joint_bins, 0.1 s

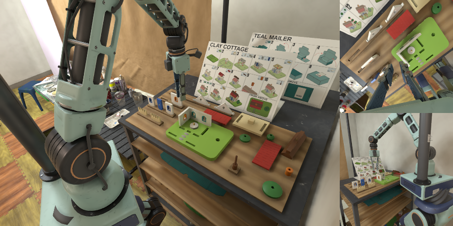R joints -18 26 21 102 -11 54 48, 429 271 159, 0 0 -100, -9 -100 0, 24. Torso joints 309. Base. Camera 113 -353 598, 30 74 -61, 89 -45 -11

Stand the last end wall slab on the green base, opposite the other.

122 131 125 121 129 132 143 44 128 128 128 128
